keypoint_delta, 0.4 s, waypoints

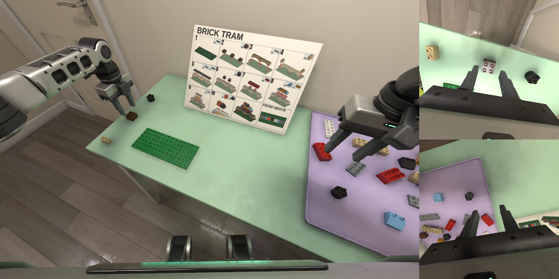R 297 290 189, 0 100 0, -92 0 40, 46. L -319 407 465, 0 100 0, 37 0 93, 46. Base. Head -1 53. Camera 460, 0 80 61, 100 0 0

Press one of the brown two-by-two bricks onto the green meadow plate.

R500500500500500500500500501 L500508498500499501500500501 B500500500
